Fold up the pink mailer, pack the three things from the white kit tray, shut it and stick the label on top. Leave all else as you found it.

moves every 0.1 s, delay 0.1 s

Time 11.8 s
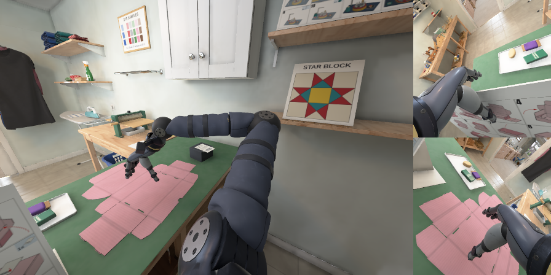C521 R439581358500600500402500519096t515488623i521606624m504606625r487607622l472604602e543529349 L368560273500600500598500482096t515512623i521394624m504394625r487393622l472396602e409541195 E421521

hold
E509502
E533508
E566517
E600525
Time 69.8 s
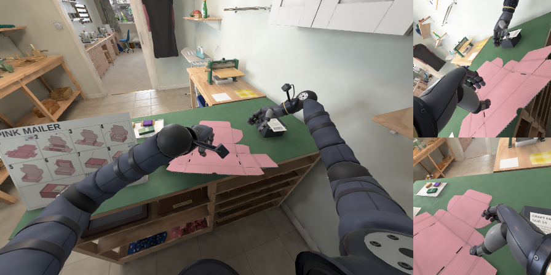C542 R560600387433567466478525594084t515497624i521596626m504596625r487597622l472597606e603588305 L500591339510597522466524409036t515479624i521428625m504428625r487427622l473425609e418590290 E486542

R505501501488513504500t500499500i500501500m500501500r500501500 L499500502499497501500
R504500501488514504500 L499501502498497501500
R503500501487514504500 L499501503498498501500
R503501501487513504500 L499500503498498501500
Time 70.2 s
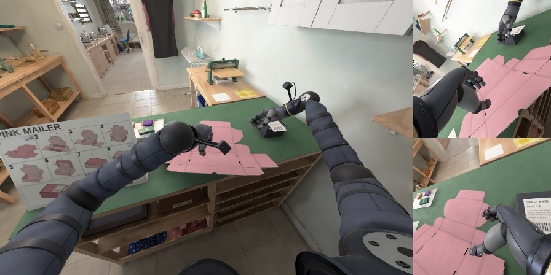C542 R561600388424557470495541591085t514497624i521597626m504597625r487597622l472597606e605588303 L500591340507598520469522407036t515479624i521428625m504428625r487427622l473425609e419589291 E486542

R503501501487513504500l500501500 L498500503499498501500
R503501500486513504500 L498500503499498500500
R502501499486513504500 L499501502498497500500
R501501499486512505500 L499501502498497501500
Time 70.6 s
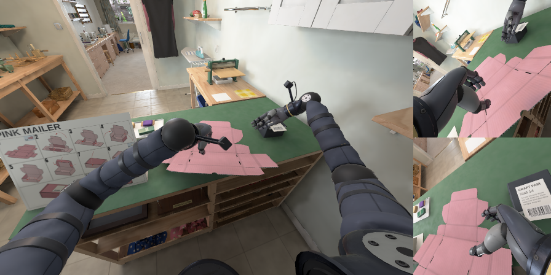C542 R562600388414545476510561579086t514496624i521597626m504597625r487597622l472597606e606588303 L499592341506598518473519406036t515479624i521428625m504428625r487427622l473425609e421588292 E486542

R501501500486512505500e502497499 L499500503499498501500
R501501500491508503500 L499500502499499501500
hold
hold
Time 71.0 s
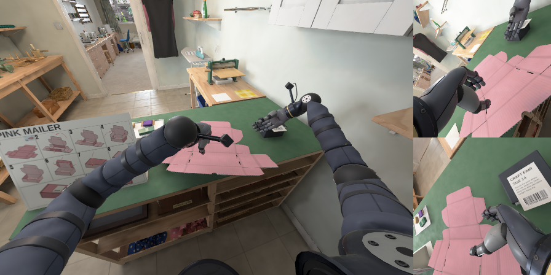C542 R562601388409538481516571568086t514496624i521597626m504597625r487597622l472597606e606587302 L499592342504599517474517405036t515479624i521428625m504428625r487427622l473425609e421588292 E486542

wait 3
L500499498
L500498497
L500497497
L500498498
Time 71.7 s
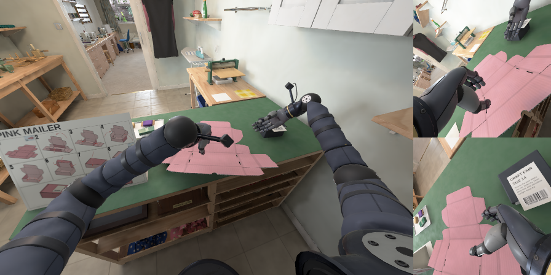C542 R562601388410538481516571569086t514496624i521597626m504597625r487597622l472597606e606587302 L499592341504599517474517405036t515479624i521428625m504428625r487427622l473425609e421588292 E486542

hold
hold
L502515512494496501500t500501500i500498500m500498500r500499500l500499500
L505530524489493502500t500502500r500498500l500498500
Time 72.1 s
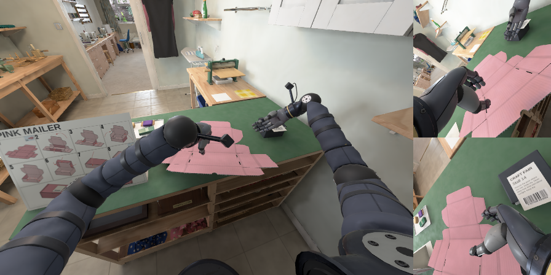C542 R562601388410538481516571569086t514496624i521597626m504597625r487597622l472597606e606587302 L499591341504599517474517405036t515479624i521428625m504428625r487427622l473425609e422587293 E486542

L506539525488493502500i500498500
R501500501499500500500 L504540519491494502500
L501542508495497501500
R499499499 L500543499499499500500
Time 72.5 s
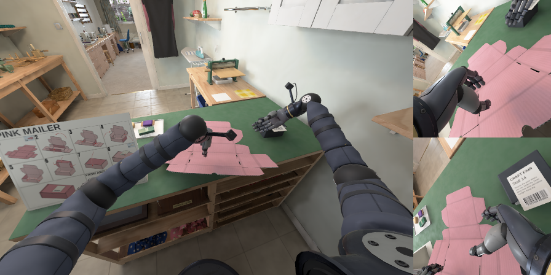C542 R562601388410538481516572568086t514496624i521597626m504597625r487597622l472597606e606587302 L500606349500600501483501401039t515480624i521426625m504426625r487425622l473423609e428590293 E486542

L499545494e493520487
L499545492
L499545494
L500542496
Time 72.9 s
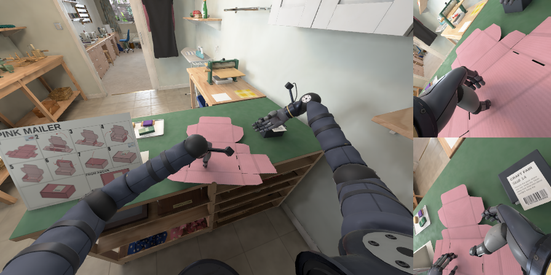C542 R562600388410538481516572568086t514496624i521597626m504597625r487597622l472597606e606587303 L500625348500600500484500401039t515481624i521426625m504426625r487425622l473423609e427598288 E486542

L500526499
L498519498
hold
Lt502501501
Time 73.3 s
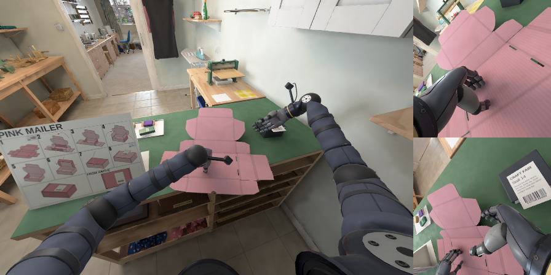C542 R562600389410538481516571568086t514496624i521597626m504597625r487597622l472597606e606587304 L501632348501600501484501401039t514480624i521425625m504426625r487425622l473423609e427602287 E486542

R499505503 Lt502501501
R495522505500500499500 Lm500499501
R490540508500500498500 Lt503501502
R482544510499500498500
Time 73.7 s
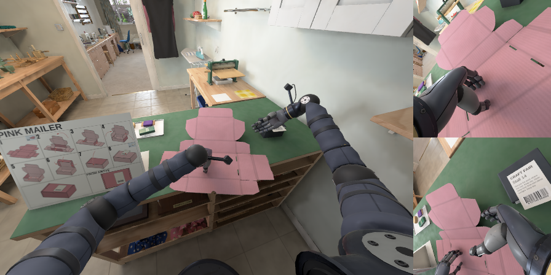C542 R561606389410539481516571568086t514496624i521597626m504597625r487597622l472597606e604590304 L501632348501600501484501401039t514480624i521425625m504426625r487425622l473423609e427602287 E486542

R473536510 Lt503502502
R462517507
R455500503 Lt504503501
R460488498501500500500 Lm500499501
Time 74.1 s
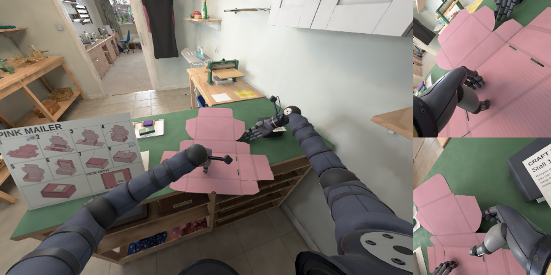C542 R550617391410540480517571568086t514496624i521597626m504597625r487597622l472597606e599595305 L501632348501600500484500401039t514480624i521426625m504426625r487425622l473423609e427602287 E486542

R471484494502499501500
R484488490505496502500 Lt504503501i500500501
R493492488510493504500 Lt505503501m500498501
R497496487513491505500i501500499
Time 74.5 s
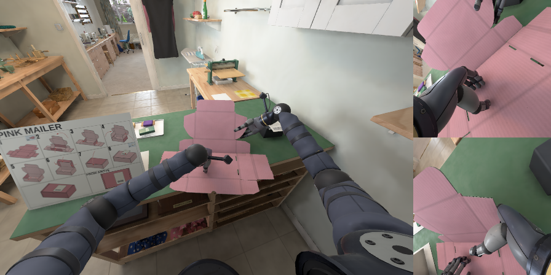C542 R538611388410540481515569571086t514496624i521597626m504597625r487597622l472597606e598596305 L501632348501600500484500401039t514480624i521426625m504426625r487425622l473423609e427602287 E486542

R499497487514489505500
R500499487515488504500 Lt505503501
R500500486516489503500
R500501485515489501500 Li500499500
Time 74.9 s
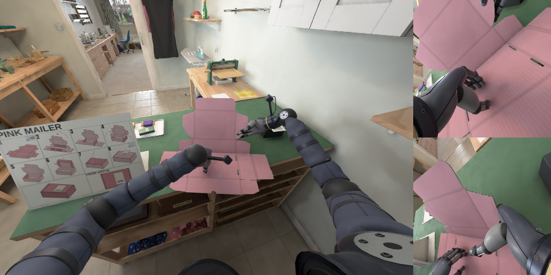C542 R538609382411539477500552585086t514496624i522597625m504597625r487597622l472597606e602600298 L501632348501600501484501401039t514480624i521426626m504426625r487425622l473423609e426602286 E486542

R499502485514489499500i499500500 Lt506504501m500497500
R498502487515490497500
R498502488516491496500i499500501
R497502487517491495500e510502486
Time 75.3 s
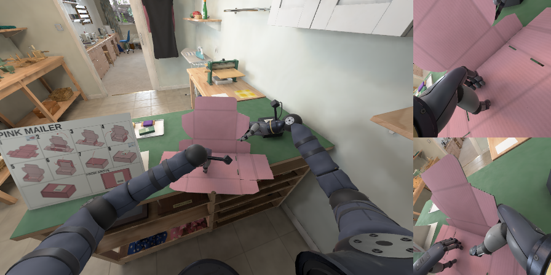C542 R539608375415546475487529595086t514496624i521599625m504597625r487597622l472597606e606603290 L501632348501600501484501401040t514480624i521426626m504425625r487425622l473423609e426602286 E486542

R497501486517492494500i500497501 Li501499500
R497501484516493494500
R497501481515494495500i500494501 Lt507504502m500500501
R498502474510496496500 Li500499500
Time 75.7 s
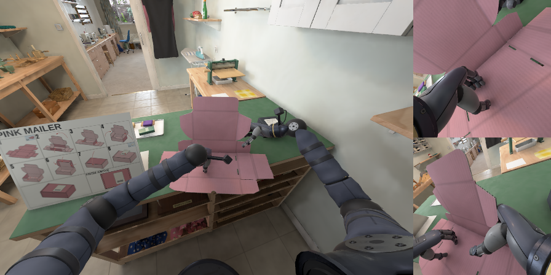C542 R540608369420557479481509598087t514496624i521599625m504597625r487597622l472597606e609604284 L501631348501600500484501401040t514480624i521426625m504424625r487425622l473423609e426602286 E486542

R498502468505497497500i500495501 Lm499500501
R498503469501498498500 Lt506505501
R499503476499499499500i500496501 Lm499501500
R499504491495501501500
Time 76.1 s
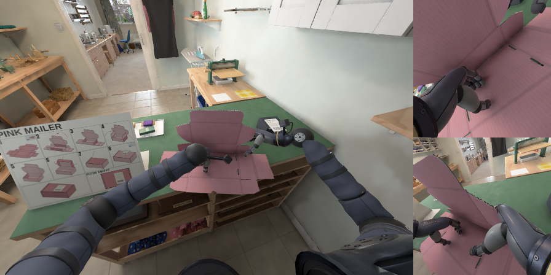C542 R539608357423561483478500598086t514496624i521597625m504598625r487597622l472597606e615604273 L501631348501600500483500401040t515480625i521425625m504424626r487425622l473423609e427602287 E486542

R499505505492502502500 Li500501500
R500507518488504504500i500499500 Lm500501500
R500510528485505504500
R500510538483506505500i500501500m500499500
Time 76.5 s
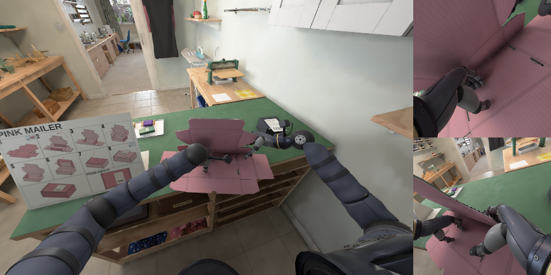C542 R539610358420556479482512598085t514496624i521595626m504598625r487598622l472597606e614604277 L501631348501600500483500401040t515480625i521426625m504425625r487425622l473423609e427602287 E486542

R501509545482506505500 Lt507506500m500502500
R502509552482507505500i500501500
R501508553484507504500i500501499
R500506535491504502500 Lt507505501
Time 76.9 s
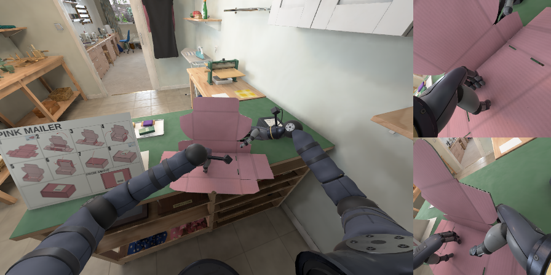C542 R539612374415545473488533594085t514496624i521596626m504597625r487598622l472597606e606603290 L501632348501600501484501401040t515481624i521426625m504425625r487425622l473423609e427602286 E486542

Ri500501500 Lt502499501i500501500
R501502502500501500500i500501500 Lt501493500i500503500m500501500
Lt501491500i499504500m500502500
Li500505499
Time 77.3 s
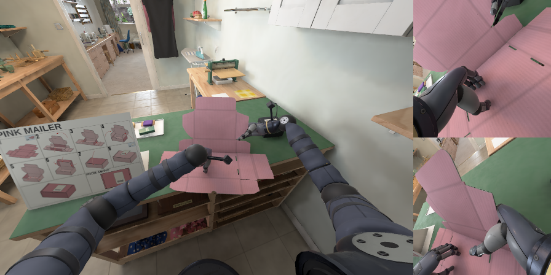C542 R539613382413540473490540591086t514496624i521597625m504597625r487598622l472597606e601602297 L501632348501600501484501401040t515481624i521426625m504426625r487425622l473423609e427602286 E486542

L499518499i500505499
L498514500t502496500i500503499m500499500r500499500l500499500
L498509501t502502500i500496500m500497500r500497500l500497500
L498504501t501508501i500491501m500494501r500495500l500495500
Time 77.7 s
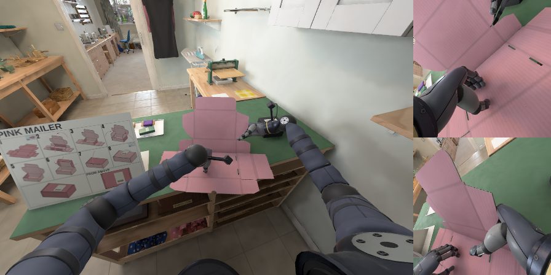C542 R539613382413540473490540591086t514496624i521597625m504597625r487598622l472597606e601602297 L501632348501600500484500401034t514478624i521430624m504427625r487425622l473423609e427602287 E486542

R500501502 L499499501t501507501r500497500l500497500
L499494500t501512501i500487501m500490501r500495500l500495500
L499490500t501506500i500492500m500494500r500498500l500499500
L496488501t500507500i500493500m500493500r500494500l500494500
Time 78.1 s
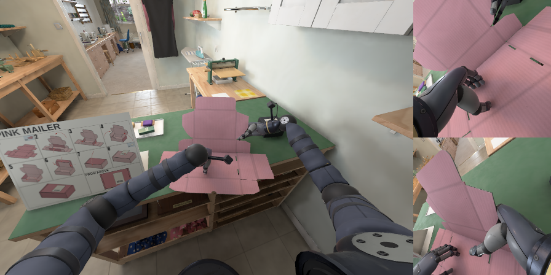C542 R539613382413540473490540591086t514496624i521597625m504597625r487598622l472597606e601602295 L501631347500600500484500401049t515485624i521421625m504421625r487421622l473418609e427601286 E486542

L493488502t500503500i500498500m500497500r500496500l500496500
L486489503t500505500i500496500m500496500r500494500l500494500e489491502
L480489504m500497500
L474489506t500505500i500495500m500495500r500495500
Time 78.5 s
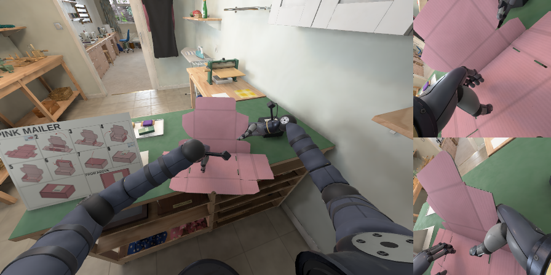C542 R539613382413540473490540591086t514496624i521597625m504597625r487598622l472597606e601602295 L496625348500600500484500401063t515492624i521414625m504414625r487414622l472411609e422598286 E486542

L470490507i500497500l500498499
L468492507t500505500i500495500m500495500r500495500l500495498
L467495507i500497500
L467498506t500505500i500495500m500495500r500495500l499493497
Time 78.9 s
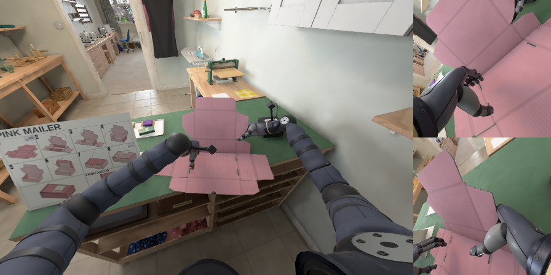C542 R539613382413540473490540591086t514496624i521597625m504597625r487598622l472597606e601602295 L485622351500600500484500401072t515496624i521410625m504410625r487410622l473411609e415597285 E486542

L466500506500499500500t500504500r500496500
L464502505t500505500i500495500m500495500r500495500l499494497
L462504506t500504500r500496500
L459507505t500505500i500495500m500495500r500495500l500493497
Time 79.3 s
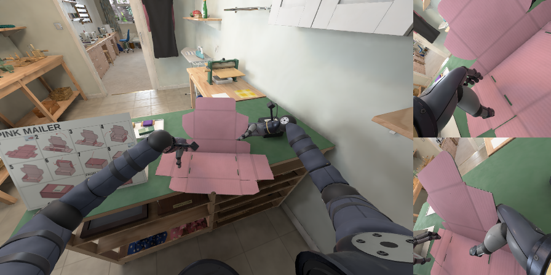C542 R539614382413540473490540591086t514496624i521597625m504597625r487598622l472597606e601602295 L471621353500600500485500401082t515502624i521404625m504404625r487404622l473407608e406596280 E486542

L459508505i500497500e476496484
L474505503
L491503501
L500513500
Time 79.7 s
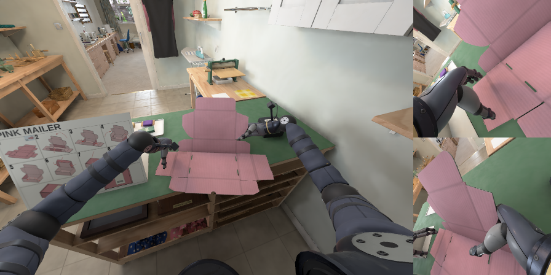C542 R539613382413540473491540591086t514496624i521597625m504597625r487598622l472597606e602602296 L456624355501600500485500401092t515507624i521400625m504400625r487399622l473400605e397595274 E486542

L501525500
L500531499
L500529499
L500521498
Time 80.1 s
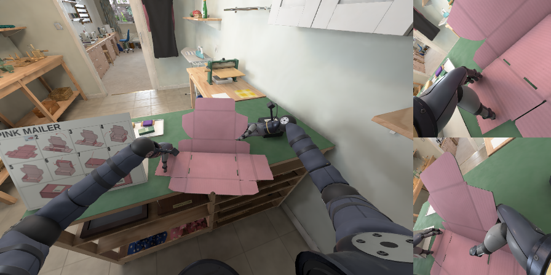C542 R539613382413540473490540591086t514496624i521597625m504597625r487598622l472597606e601602296 L456632356501600502485502401093t515508624i521400625m504400624r487399622l473400605e398599272 E486542

Lm501499501
hold
Lt502498501
L498520497m502498502
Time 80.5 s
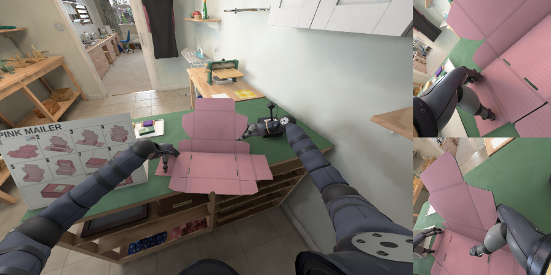C542 R539613382413540473490540591086t514496624i521597625m504597625r487598622l472597606e601602296 L456632357501600502485502401093t514509624i521400625m503401624r487399622l473400605e398599273 E486542

L499519497m501500502r500501500l500501500
L499511497t501493501i500503500m501502501
L499502497t501489502i500505501m501505501r500503500l500501501
L499497499t501484503i500507502m501507501
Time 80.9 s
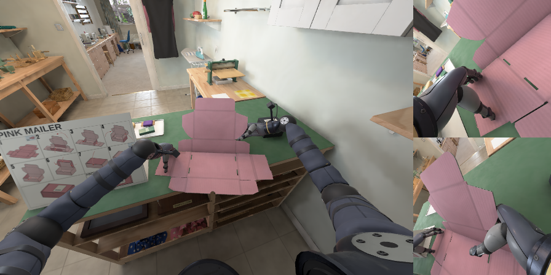C542 R539613382413540473490540591086t514496624i521597625m504597625r487598622l472597606e601602296 L455632356500600502485502401092t514507625i521400625m503400625r487400622l473401605e398599273 E486542

L499492499t501486502i500506501r500503500l500502501
L498491497500501501500t500490501m500505500
L496494495500502502500t500499500i500500499m500501500r500503500l500503501
L494497494500503502500t500499499i500501500m500502500
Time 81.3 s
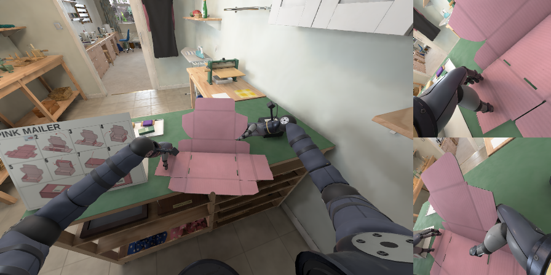C542 R539613382413540473490540591086t514496624i521597625m504597625r487598622l472597606e601602295 L455630355500600500485500401069t515491627i521408627m504407625r487403622l473403606e397597272 E486542

L492498493500504502500t500510498i500499499m500499500r500503500l500502501
L492498492500504503500
L493502493500503502500t500510498i500496499m500499500r500501500
L496517496501502501500t500499500i500499500m500502500
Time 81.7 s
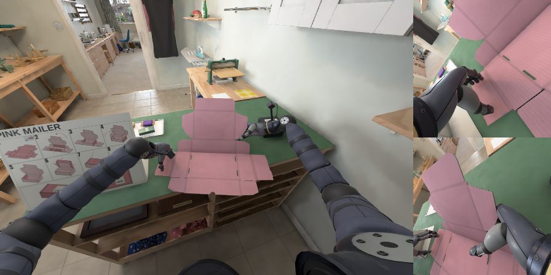C542 R539613382413540473490540591086t514496624i521597625m504597625r487598622l472597606e601602295 L452629352496600501480500402075t515497626i521408626m504407625r487406622l473405607e394596270 E486542

L499530499t500502500m500501500e500508492
L500524500t500495501i500504500m500502500e501506496
Lt501487501i500506500m500502500
L498522498t502484501i500508500m500503500
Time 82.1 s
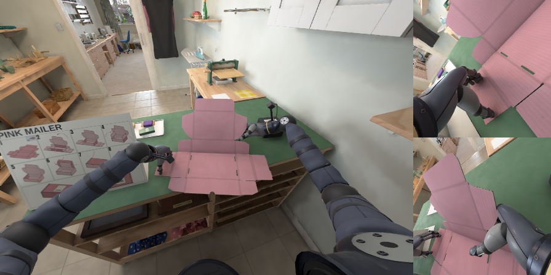C542 R539613382412540473490540591086t514496624i521597625m504597625r487598622l472597606e601602297 L451632353495600502478501402080t513503625i520407626m504408625r487406622l473405607e393597271 E486542

hold
R498500501 Lt502484501i501507501m500502500
R495492490 Lt502486501i501506501m500501500
R492485478501499499500 Lt502487502
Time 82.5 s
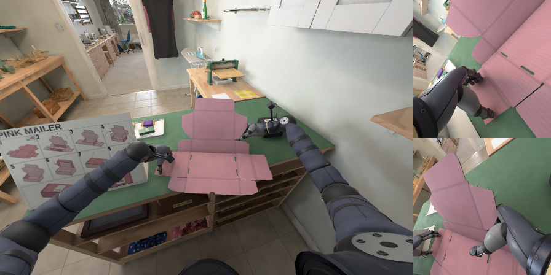C542 R539613382412540473490540591086t514496624i521597625m504597625r487598622l472597606e601602296 L451632353495600502478501402080t513503624i520407625m504409625r487406622l473405607e393597270 E486542

R493488475506497498500 Lt502489502i501505501
R494496478510496496500 Lt502490501i501504500m500500501
R496500482514495495500 Li501504501
R496501483516493495500 Lt502488501i501505501m501501501
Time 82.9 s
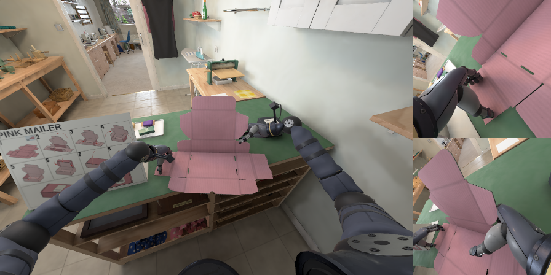C542 R537608372414545475489532594086t514496624i521598625m504597625r487598622l472597606e607602289 L451632353495600502478501402080t513503624i520407625m503409625r487406622l473405607e393597270 E486542

R497502485517492494500 Lt502489502m501500501
R498502488517492494500i500498501 Lt502491501i501504500
R499503490516492495500 Lt502492501i501503500
R501503492514491495500i500496501 Lt502491501i501504500
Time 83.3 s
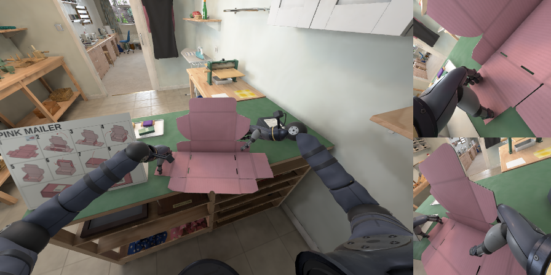C542 R538608365420557481482509598087t514496624i521600625m504597625r487598622l472597606e611603281 L451632353495600503478501402080t513503624i520407625m504409625r487406622l473405607e393597270 E486542

R502502493512489494500
R502502495511488493500i499495501 Lt502492501i501502500m500499500
R502503496510488492500 Lt502493501
R502503496509487491500i499495501 Lt502494501
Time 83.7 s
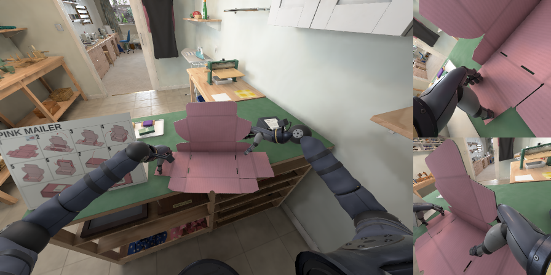C542 R539608361428567482468491595087t514496624i521599625m504597625r487598622l472597606e613603278 L451632353495600503478501402081t513504624i520407625m504409625r487406622l473405607e393597270 E486542

R502503496509487490500 Li501501501m500498501
R501503497509486490500 Lt502495501
R501503498509486490500
R500503499508487490500i501497500
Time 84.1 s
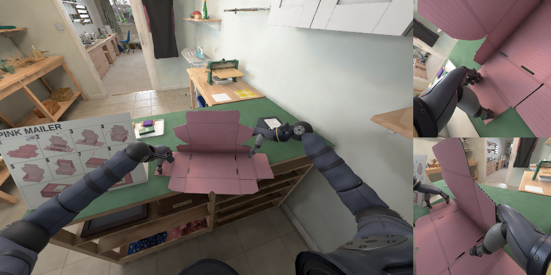C542 R541610358443580480447484583086t514496624i520597626m504597625r487598622l472597606e614600281 L451632353495600503478501402081t513503624i520406625m504409625r487406622l473405607e393597270 E486542

R500504498508487491500 Lt502496501
R500504499509487493500i502498500
R500504499509486493500
R500504500508486493500
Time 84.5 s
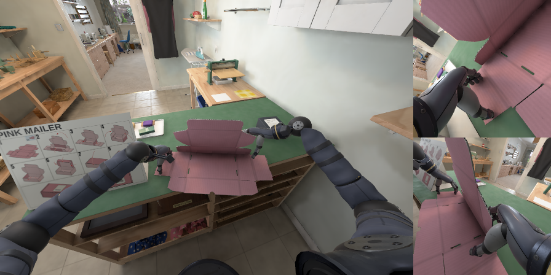C542 R543611357456588481432481571085t514496624i520596625m504597625r487598622l472597606e614599283 L451632353496600503478502402081t513503624i520407625m504409625r487406622l473405607e393597270 E486542

R500504501508485493500i501499500
R500505500508485493500
R500506501509486493500i501500500
R500506501509486493500
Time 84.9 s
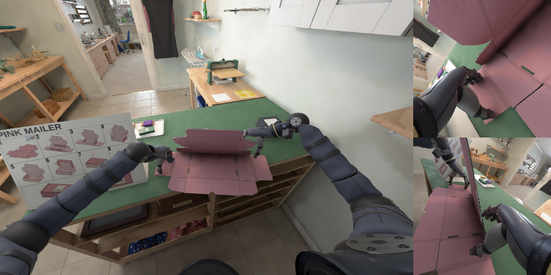C542 R544612356469594485417481552085t514496624i521596625m504597625r487598622l472597606e613598287 L451632353496600503478502402081t513503624i520407625m504409625r487406622l473405607e393597270 E486542

R500507502509487493500
R499507502509487493500i500499501
R499508503511488494500
R499509504513488494500
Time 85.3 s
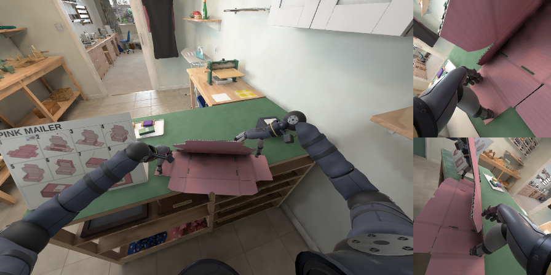C542 R545614356480598494407484533086t514496624i522598625m504597625r487598622l472597606e612597289 L451632353496600503478502402081t513503624i520407625m504409625r487406622l473405607e393597270 E486542

R499511504514489494500
R498512504514489494500
R498514504511491494500i500498500
R498516503507493493500
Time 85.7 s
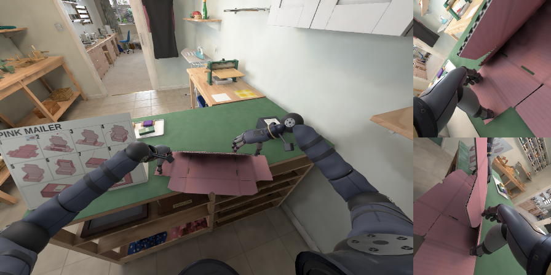C542 R545618357488599512402487513086t514496624i521598626m504597625r487598622l472597606e612597288 L451632353496600503478502402081t513503624i520407625m504409625r487406622l473405607e393597270 E486542

R497521500502495492500
R497527497498497491500
R497530499494499491500i503496501
R497536502491500490500i504495501 Lt502496501
